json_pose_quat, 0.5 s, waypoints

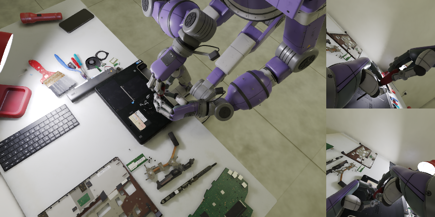R 358 71 156, 4 3 -100, 99 -13 4, 11, tips 15 36 122, 23 60 124, 2 63 124, -10 43 55. L 367 63 106, 21 -98 -2, -98 -21 -5, 9, tips 16 -30 125, 21 -55 126, 4 -54 125, -10 -35 99. Base. Camera 655 340 788, -35 -30 -89, -76 65 8
{"right": {"position": [0.358, 0.071, 0.156], "rotation": [0.002, 0.751, 0.659, 0.025], "gripper": 0.011, "thumb": [0.015, 0.036, 0.122], "index": [0.023, 0.060, 0.124], "middle": [0.002, 0.063, 0.124], "ring": [-0.010, 0.043, 0.055]}, "left": {"position": [0.367, 0.063, 0.106], "rotation": [0.427, 0.544, -0.461, 0.556], "gripper": 0.009, "thumb": [0.016, -0.030, 0.125], "index": [0.021, -0.055, 0.126], "middle": [0.004, -0.054, 0.125], "ring": [-0.010, -0.035, 0.099]}, "base": [0.000, 0.000, 0.000]}

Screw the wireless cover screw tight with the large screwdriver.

{"right": {"position": [0.357, 0.070, 0.154], "rotation": [0.003, 0.743, 0.669, 0.021], "gripper": 0.021, "thumb": [0.015, 0.029, 0.123], "index": [0.023, 0.067, 0.124], "middle": [0.002, 0.069, 0.125], "ring": [-0.010, 0.043, 0.056]}, "left": {"thumb": [0.016, -0.030, 0.124], "middle": [0.004, -0.054, 0.124]}}
